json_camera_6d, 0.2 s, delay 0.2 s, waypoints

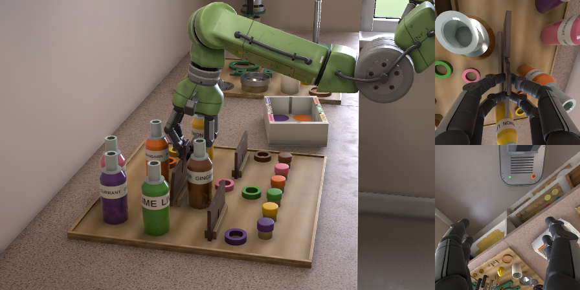R 479 -244 1482, 0 92 40, -76 26 -60, 126, tips 18 -74 147, 18 74 147, -18 74 147, -18 -74 147. L -58 10 1242, -20 88 44, -95 -28 11, 0, tips 18 6 144, 18 -8 145, -18 -8 145, -18 7 145. Base. Camera 591, 0 -92 -40
{"right": {"position": [0.479, -0.244, 1.482], "rotation": [0.650, 0.304, -0.696, -0.760, 0.261, -0.596], "gripper": 0.126, "thumb": [0.018, -0.074, 0.147], "index": [0.018, 0.074, 0.147], "middle": [-0.018, 0.074, 0.147], "ring": [-0.018, -0.074, 0.147]}, "left": {"position": [-0.058, 0.010, 1.242], "rotation": [-0.219, 0.395, -0.892, -0.954, -0.276, 0.113], "gripper": 0.000, "thumb": [0.018, 0.006, 0.144], "index": [0.018, -0.008, 0.145], "middle": [-0.018, -0.008, 0.145], "ring": [-0.018, 0.007, 0.145]}, "base": [0.000, 0.000, 0.000]}

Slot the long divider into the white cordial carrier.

{"right": {"position": [0.479, -0.244, 1.482], "rotation": [0.650, 0.305, -0.696, -0.760, 0.260, -0.596], "gripper": 0.126, "thumb": [0.018, -0.074, 0.147], "index": [0.018, 0.074, 0.147], "middle": [-0.018, 0.074, 0.147], "ring": [-0.018, -0.074, 0.147]}, "left": {"position": [-0.052, -0.078, 1.222], "rotation": [-0.210, 0.392, -0.896, -0.957, -0.271, 0.105], "gripper": 0.000, "thumb": [0.018, -0.033, 0.111], "index": [0.018, 0.044, 0.091], "middle": [-0.018, 0.043, 0.091], "ring": [-0.018, -0.043, 0.093]}, "base": [0.000, 0.000, -0.001]}
